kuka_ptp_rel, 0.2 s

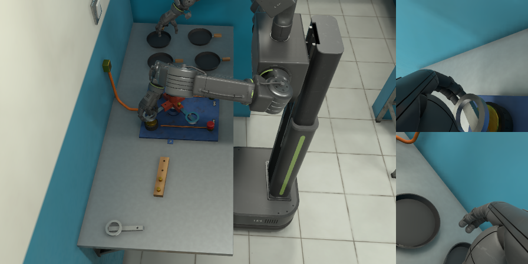R joints 109 82 -124 105 81 -38 12, 502 -394 117, 0 0 -100, 97 26 0, 68, tips 13 -1 105, 20 80 105, 5 80 105, -8 34 55, -18 33 50. L joints 105 6 -131 90 80 -79 126, 531 78 78, -12 9 -99, -71 -70 2, 50, tips 12 -8 104, 20 -71 105, 5 -70 105, -9 -36 47, -18 -35 42. Torso joints 718. Base. Camera 278 1040 1279, 3 -59 -81, -100 -6 0

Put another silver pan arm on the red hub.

R: PTP_REL {A1 -0.07, A2 -0.02, A3 -0.04, A4 -0.03, A5 -0.04, A6 0.11, A7 0.03}
R: GRIP(67.7)
L: PTP_REL {A1 -0.08, A2 -0.02, A3 0.04, A4 -0.01, A5 -0.06, A6 -0.04, A7 0.04}
L: GRIP(35.8)
L: SET_thumb({thumb_x -1.8, thumb_y 21.2, thumb_z 5.8})
L: SET_index({index_x 1.8, index_y -12.8, index_z 2.0})
L: SET_middle({middle_x -0.1, middle_y -9.2, middle_z 3.0})
